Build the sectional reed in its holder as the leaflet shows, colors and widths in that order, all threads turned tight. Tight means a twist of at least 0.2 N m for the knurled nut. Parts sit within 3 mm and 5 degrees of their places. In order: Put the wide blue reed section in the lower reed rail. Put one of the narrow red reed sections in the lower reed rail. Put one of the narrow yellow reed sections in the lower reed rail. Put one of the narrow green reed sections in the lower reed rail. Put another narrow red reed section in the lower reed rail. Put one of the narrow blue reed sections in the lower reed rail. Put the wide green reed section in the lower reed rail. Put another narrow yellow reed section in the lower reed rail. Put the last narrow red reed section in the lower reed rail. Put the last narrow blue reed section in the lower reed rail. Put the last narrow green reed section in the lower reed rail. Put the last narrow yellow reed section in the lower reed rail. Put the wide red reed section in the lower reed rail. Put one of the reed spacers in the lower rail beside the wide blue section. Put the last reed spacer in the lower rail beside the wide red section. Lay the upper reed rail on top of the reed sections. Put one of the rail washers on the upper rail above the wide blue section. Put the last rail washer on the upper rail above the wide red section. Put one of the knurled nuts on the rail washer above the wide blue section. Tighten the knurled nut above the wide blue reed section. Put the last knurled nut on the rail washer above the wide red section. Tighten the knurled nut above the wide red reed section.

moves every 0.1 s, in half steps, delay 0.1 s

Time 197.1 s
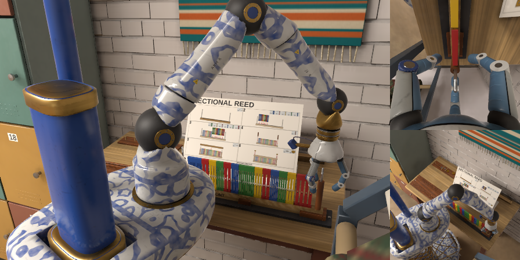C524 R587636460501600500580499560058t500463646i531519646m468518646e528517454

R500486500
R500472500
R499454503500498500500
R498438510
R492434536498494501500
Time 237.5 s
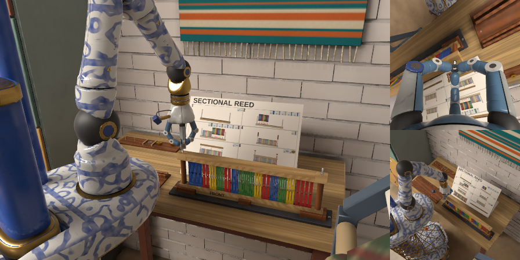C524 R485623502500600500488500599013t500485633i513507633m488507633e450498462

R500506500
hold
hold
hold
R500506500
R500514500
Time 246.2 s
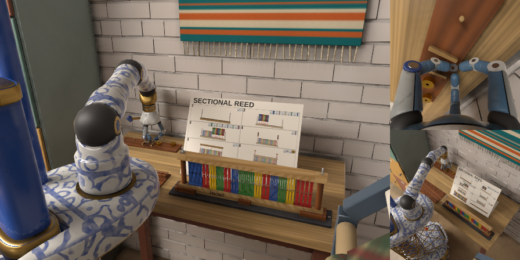C524 R444664605499600500539500592020t500482632i515509633m484509633e443568531

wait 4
R500498500t500499501
R500496500
R498496496
R498498495
R498500496t500500499
R499502498
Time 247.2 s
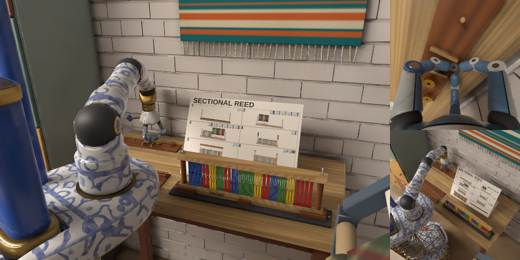C524 R444663604499600500539500592020t500482633i515509633m484509633e442566530

R499504498
R499504498
R500502500
hold
hold
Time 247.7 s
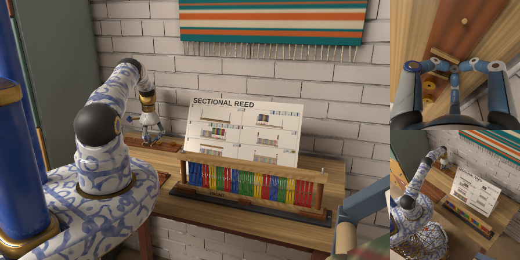C524 R443664604499600500539500592020t500482632i515509633m484509632e442567531

Rt500503500i498499500m502499500
Rt500505500i496497500m504498500
Rm504498500
Rt500504500i496497500m504498500
Rt500500499i499500499m501500499
Rt500502498i496498497m504498497
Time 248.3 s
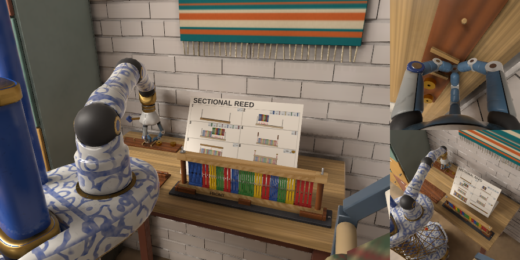C524 R443664604499600500539500592014t500486633i513507633m487507633e442567531

Rt500503498i495497496m505497496
hold
Rt500503498
hold
hold
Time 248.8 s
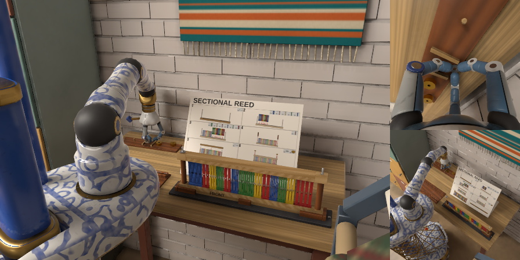C524 R443664604499600500539500592014t500485632i513507633m487507633e442567531

R500492500
R500486500
R500480500
R501476497
R506468484501496502500
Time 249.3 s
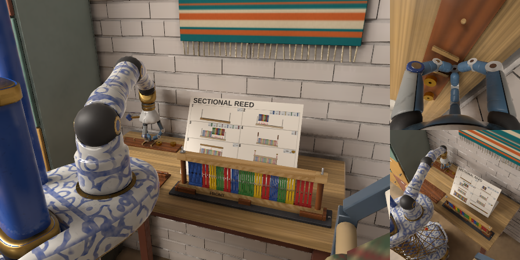C524 R443661604499600500539500592014t500485632i513507633m487507633e442565530

R511458466501494502500
R518448443500490500500
R524446423500486500500
R527444413498484501500
R528442412497484499500
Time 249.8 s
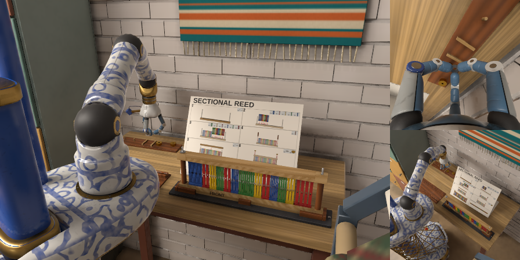C524 R447650592499600501532499595014t500485632i513507633m487507633e446544523

R528444412497486499500
R528444411498486501500
R532444411498484501500
R536446411498482501500
R540450414496482500500
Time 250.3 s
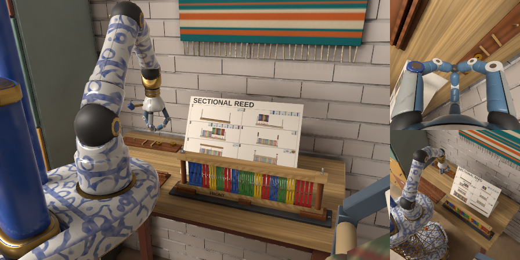C524 R455635568499600502518498598014t500485632i513507633m487507633e451520504

R547454415496482500500
R552458417498482501500
R559462416498482501500
R564468418498482501500
R568472423498480501500
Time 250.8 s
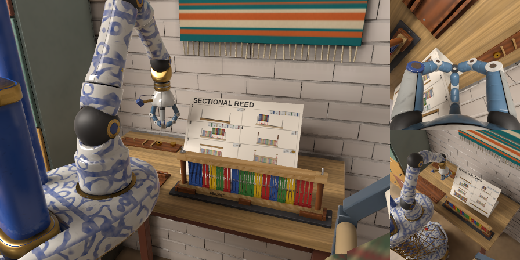C524 R468622544499600501501499600014t500485632i513507633m487507633e454506484

R574478427497480499500
R580482429497480499500
R583488432498480501500
R587494434498482501500
R589496440497482499500
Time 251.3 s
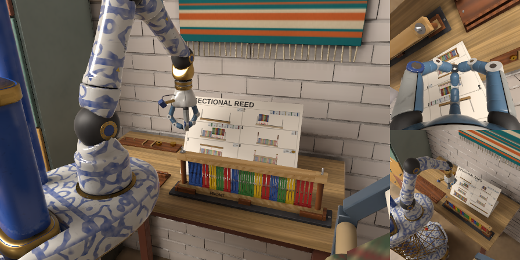C524 R489617524499600501482499598014t500485632i513507633m487507633e457502471

R590498442499480498500
R590500442499480498500
R589500440500480500500
R590500442500480500500
R590500442499482498500
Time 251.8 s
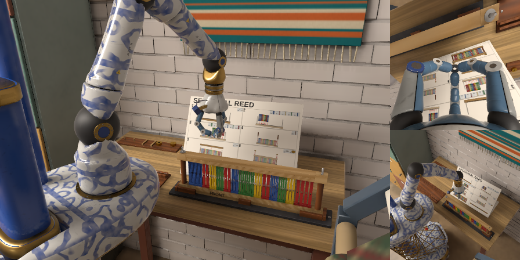C524 R514616507498600500463499593014t500485632i513507633m487507633e466504466

R590500442499482498500
R590500442499480498500
R588500442501480497500
R588500442501482497500
R590500442499482498500e549530487
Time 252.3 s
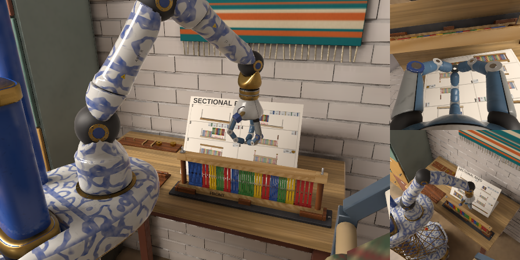C524 R539616491499600500447499584014t500485632i513507633m487507633e479509461

R590500442500480500500e551534486
R588500442500480500500
R590500442501482497500
R590500442501482497500
R588500442499480498500
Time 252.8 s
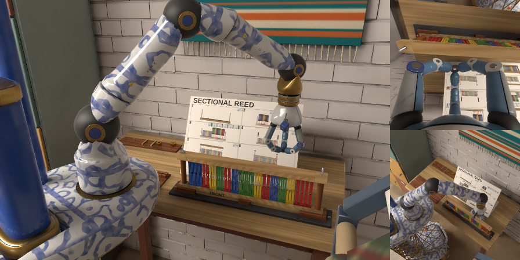C524 R564616474499600500432499573014t500485632i513507633m487507633e494520456

R583502447499482498500
R575502453501484497500
R551508468501490497500
R526514484499496498500
R509510496499498498500
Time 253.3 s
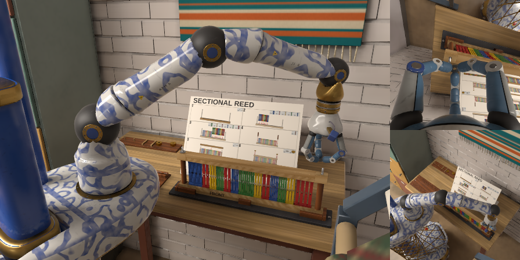C524 R585617461499600500421499562014t500485632i513507633m487507633e507536450

hold
hold
hold
hold
R502506505498500496500
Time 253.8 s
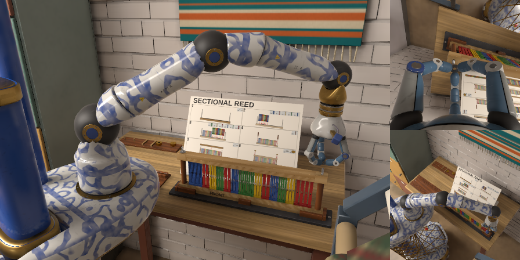C524 R586618460499600500421500561014t500485632i513507633m487507633e508537449

R503514507500500496500
R502516505501500497500
R503516503499500498500
hold
hold
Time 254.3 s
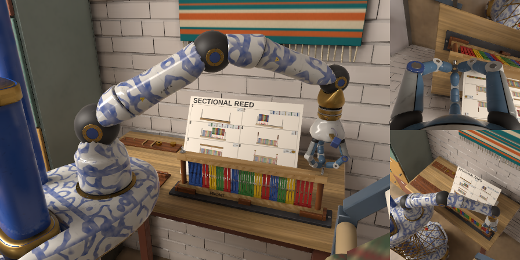C524 R587622461502600499421502561014t500485632i513507633m487507633e509538450

hold
R500500500
hold
R499498498
hold
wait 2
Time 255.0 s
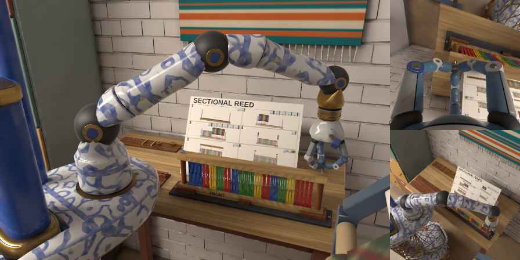C524 R587622461502600499421502561014t500485632i513507633m487507633e509537450

R499502498
R499506498501500502500
R499508498
R502506499
R500502500
hold
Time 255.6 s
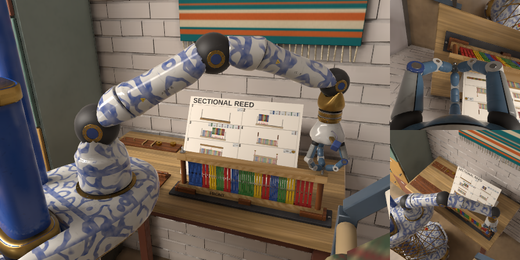C524 R587623461501600499421501561014t500485632i513507633m487507633e509539450

R500500500
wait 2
R500506500
R500514500
R500518500
R500516500
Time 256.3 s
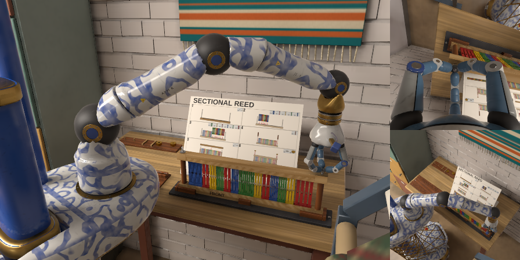C524 R587625461501600499421501561014t500485632i513507633m487507633e509539450

R498510501
hold
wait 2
Rt500502499i496498498m504498498
Rt500501499i499499499m501499499
Rt500499500i501500500m499500500
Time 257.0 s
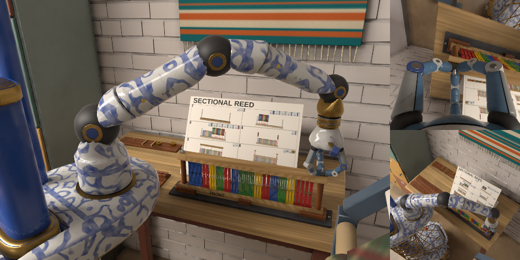C524 R587627461501600499421501561014t500485632i513507633m487507633e510540450

Rt500498500i501501500m499501500
Rt500497500i502501500m498501500
Rt500494500i506504500m495503500
Rt500494500i506504500m494504500
Rt500495500i505503500
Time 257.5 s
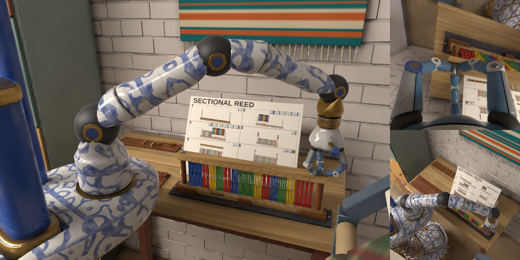C524 R587627461501600499421501561019t500482632i515508633m485508633e510540450

hold
hold
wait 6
R500498500
R500490500
R500480500
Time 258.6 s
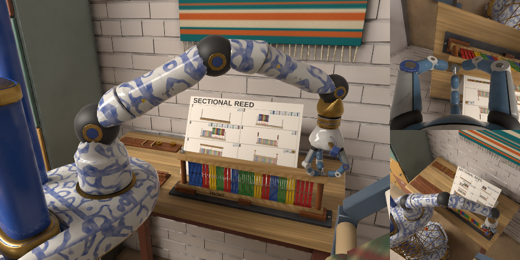C524 R587627461501600499421501561030t500477632i520511633m480512633e510540450

R500468500
R500458500
R500462500
R500474500
hold
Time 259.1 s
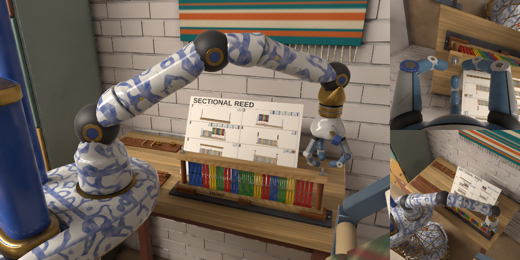C524 R587619461501600499421501561030t500477632i520511633m480512633e508537450

R500498500
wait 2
Rt500498502i502501502m498501502
Rt500487510i513508510m487507510
Rt500465516i532518516m469518516
Rt500451513i544525512m456525512
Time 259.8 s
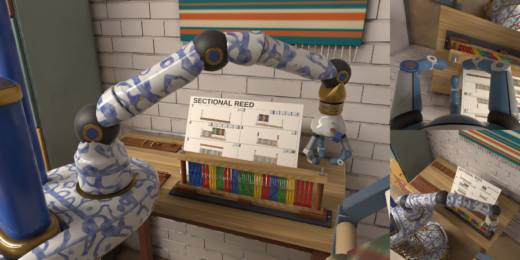C524 R587618461501600499421501561037t500474636i523513636m477513636e508537450

Rt500457504i539522504m462522504
Rt500473498i523514498
hold
hold
hold
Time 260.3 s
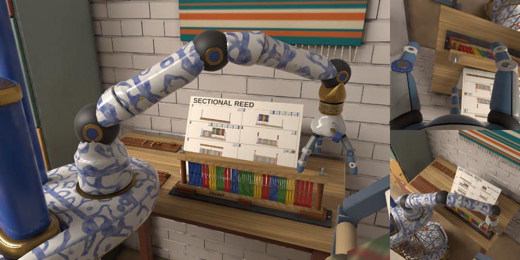C524 R587618461501600499421501561142t500418647i570541647m430540647e508537450

R495486502t500507499i496497499m504498499
R485476507t500513500i491494500m509495500
R457480522i491494499m509495499
R430490539500498500500t500509499i491495499m509495499
R414494548500496500500t500506499i491495499m509495499
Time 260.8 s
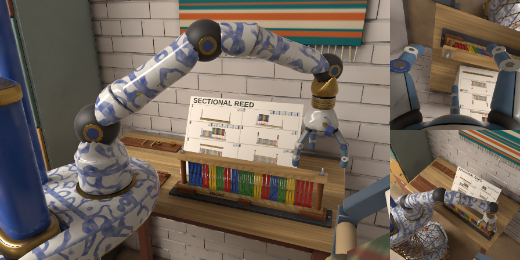C524 R580614464501600500421501561124t500430647i561535647m439535647e504531451

R407496551500496500500t500505500i490494500m510494500
R404498550499496503500t500505500i489494500m511494500
R404498550499496503500t500507500i489494500m511494500
R405498552501496502500t500508500i489494500m510494500
R403498553501496502500t500508500i489494500m510494500
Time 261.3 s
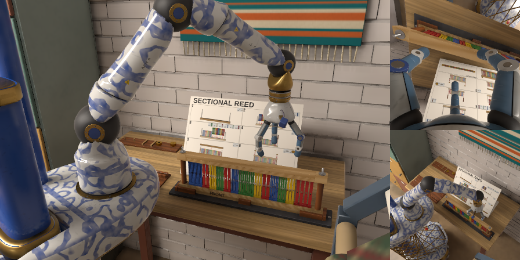C524 R555614478502600499418502558095t500440646i546527646m454527646e487514455

R405498552t500508500i489494500m510494500
R407500551499498503500t500508500i490494500m510494500
R405500552499496503500t500509500i490494500m510494500
R405498552501496502500t500511500i490494500m510494500
R404498550501496502500t500512500i495497500m509495500
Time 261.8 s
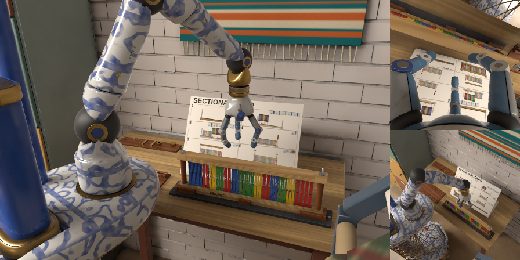C524 R528614492502600499417502555064t500453646i531518646m469518647e472505459

R407500551t500512500i496498500m504498500
R407500551499496503500t500512500i497498500m503498500
R405498552t500502500i496498499m504498499
R405498552501496502500t500508497i486492495m514492495
R408500553501496502500t500504500i499500500m501500500
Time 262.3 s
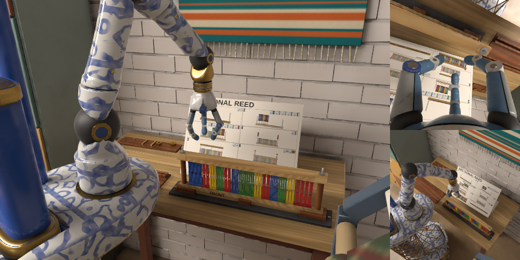C524 R501614507502600499415502553042t500467646i524514646m477514646e458500461

R412504558501496502500t500507498i495497498m505497498
R415508565t500512497i488493495m511494495
R423514572501496502500t500500501i504502502m495503502
R431520580
R442528586501496502500i511506504m489506504
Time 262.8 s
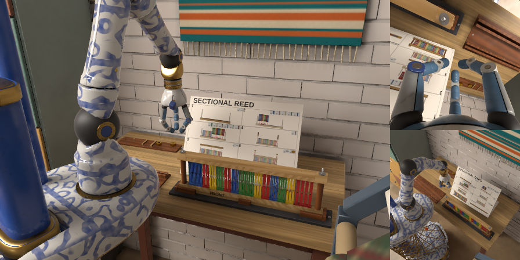C524 R478616524502600499413502549024t500477645i516509644m484510644e454500466

R453532590t500497501
R465538593501498502500
R478542596503496501500
R489546597
R498548597503498501500
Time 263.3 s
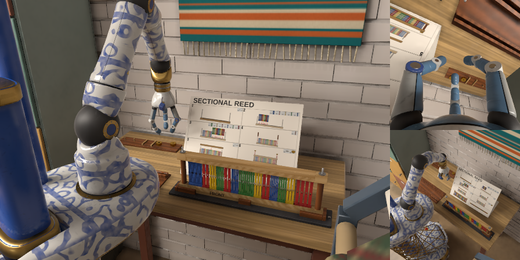C524 R467626550500600499412501547040t500472647i524514647m476514647e461510486

R504550597503498501500
R509552597503498501500
R509552597
R510552594502498499500
R509556584
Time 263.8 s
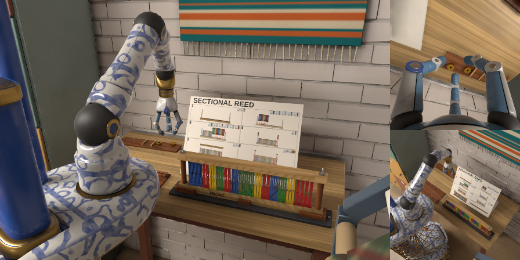C524 R467640576499600498411500545040t500472647i524514647m476514647e465530508

R509558568504498500500
R507548541
R505534515
R503518501
hold
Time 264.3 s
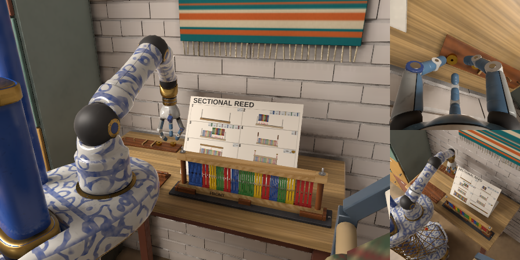C524 R468652589499600499410499544040t500472647i524514647m476514647e466548519

hold
hold
R505506502
R508514503500498500500
R507524501
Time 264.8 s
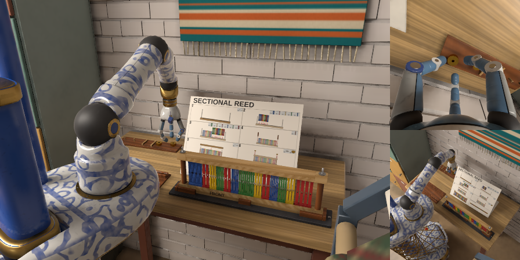C524 R469654589499600500410499544040t500472647i524514647m476514647e466548519

R504528500
R502524499
R502518499
R502510499
hold
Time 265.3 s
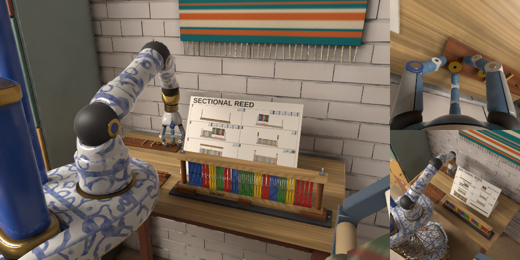C524 R470660589499600500410499543040t500472647i524514647m476514647e467553521

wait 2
Rt500505500i495497500m505497500
Rt500511500i490495500m510494500
Rt500503499i497498499m504498499
Rt500507497i491495496m509495496
Rt500503500i497498500m501500500
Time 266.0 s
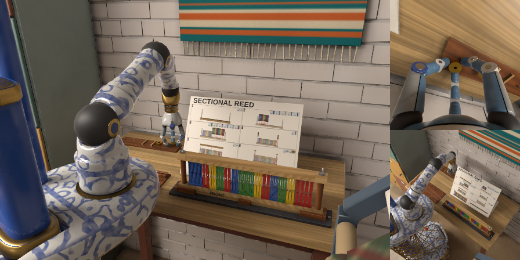C524 R470660589499600500410499543025t500480646i518511647m482510647e467553521

Rt500503500i496498499m504498499
Rt500507498i491495496m510494496
Rt500511495i485491491m516490491
hold
Rt500511495
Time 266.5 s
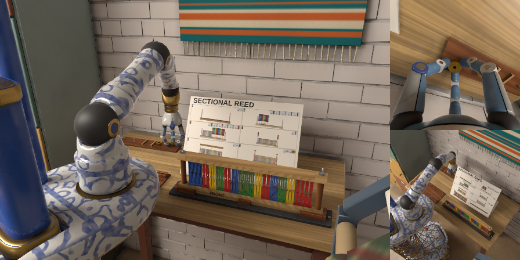C524 R470660589499600500410499543021t500481646i516509645m484509646e467553521

Ri487492493
hold
hold
R500486500
R498470496
R497454473500496500500
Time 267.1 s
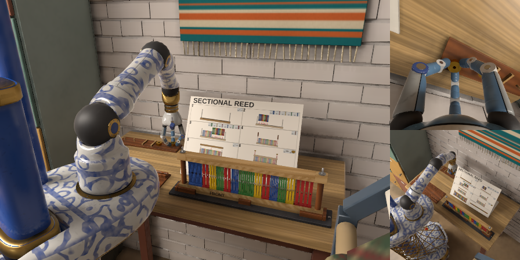C524 R470659589499600500410499543020t500481646i515509645m485509645e467552521

R494446448500494500500
R491444427500492500500
R487446414498488501500
R488446406498488501500
R490448406498488501500
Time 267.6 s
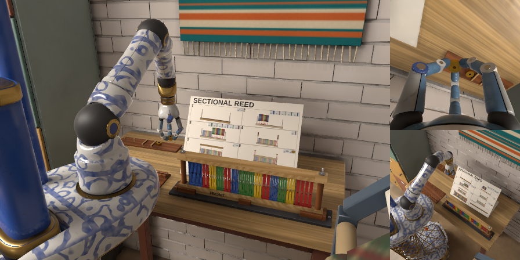C524 R468645574499600501407499537020t500481646i515509645m485509645e467532509

R493448407498488501500
R495448408496488502500
R501446405496488502500
R508446406498488501500
R516448409498488501500t500512494i488491494m513492493
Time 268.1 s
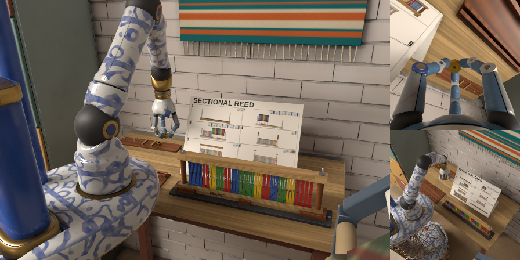C524 R467631548500600501404499527020t500481646i515509645m485509645e465512489

R520448409496488502500
R528448411496488502500
R533448413498486501500
R538450415498486501500
R543452417498488501500
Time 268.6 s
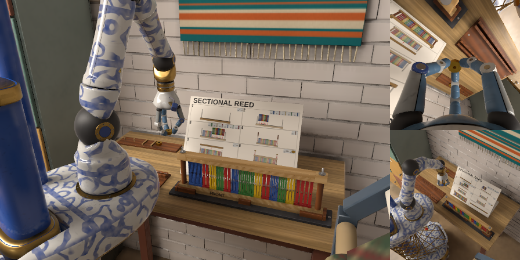C524 R473617524500600501401500515020t500481646i516509646m485509645e455500465

R544454423496490502500
R541458431497490499500
R530470449497492499500
R516480468498496501500
R509490485498498501500
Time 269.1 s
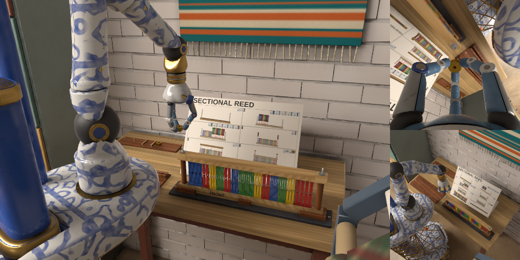C524 R484606504500600500400500505020t500481646i516509646m485509645e440496454

hold
hold
hold
R500508500
R500516500
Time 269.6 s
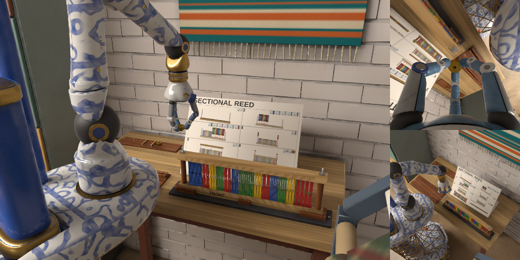C524 R485604502500600500400500504020t500481646i516509646m485509645e439496453

R500528500
R500534500
R500530500
R500520500
R500510500
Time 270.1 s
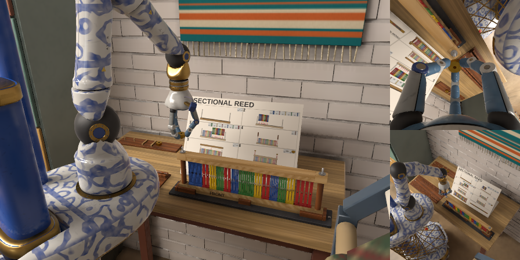C524 R485612502500600499400500504020t500481646i516509646m485509645e445497455

hold
hold
hold
R500510500
R500520500501500497500
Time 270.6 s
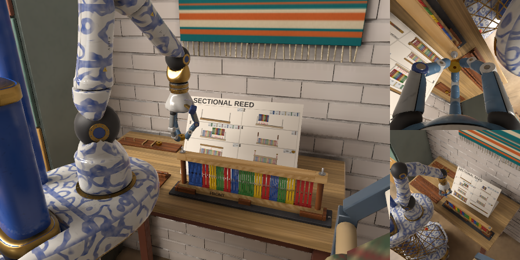C524 R485613502500600500400500504020t500481646i516509646m485509645e446497456

R500524500
R499520498501500497500
R501512497
Ri487491492m512491493
hold
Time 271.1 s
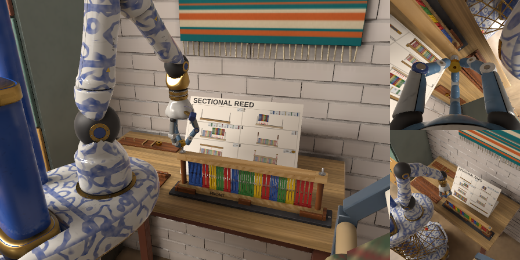C524 R485619502502600500400502504020t500481646i516509646m485509645e450497457

hold
R501502502
R501506502
R500508500
R500506500
